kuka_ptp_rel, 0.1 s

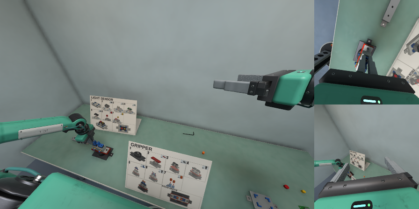R joints 69 37 -21 142 -108 86 45, 436 -102 1507, 64 70 -32, 71 -69 -11, 110. L joints 10 91 -42 110 -102 60 123, 390 551 991, 0 1 -100, 98 18 0, 8. Torso joints 836. Base. Head 15 40. Camera 137 25 1637, 74 20 -64, 26 -96 0

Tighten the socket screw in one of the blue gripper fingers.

L: PTP_REL {A1 0.12, A2 -0.30, A3 0.25, A4 0.01, A5 -0.35, A6 0.51, A7 -11.96}
L: GRIP(0.0)
